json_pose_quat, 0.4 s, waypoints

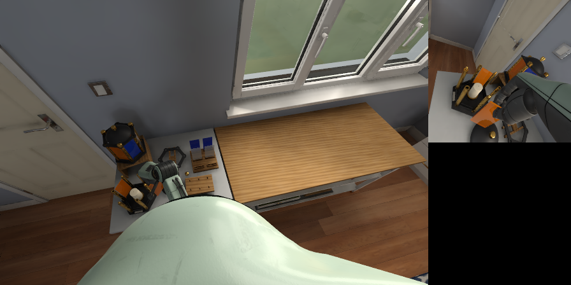R 482 222 970, 3 2 -100, 65 76 3, 0, tips 19 48 149, 32 65 151, 8 67 150, -13 52 67. Base. Camera 101 -13 1787, 56 -10 -82, -18 -98 0
{"arm": {"position": [0.482, 0.222, 0.970], "rotation": [0.008, 0.346, 0.938, 0.015], "gripper": 0.000, "thumb": [0.019, 0.048, 0.149], "index": [0.032, 0.065, 0.151], "middle": [0.008, 0.067, 0.150], "ring": [-0.013, 0.052, 0.067]}, "base": [0.000, 0.000, 0.000]}

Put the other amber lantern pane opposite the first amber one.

{"arm": {"position": [0.455, 0.282, 0.936], "rotation": [0.007, 0.269, 0.963, 0.023], "thumb": [0.021, 0.063, 0.144], "index": [0.030, 0.057, 0.148], "middle": [0.008, 0.060, 0.147]}}
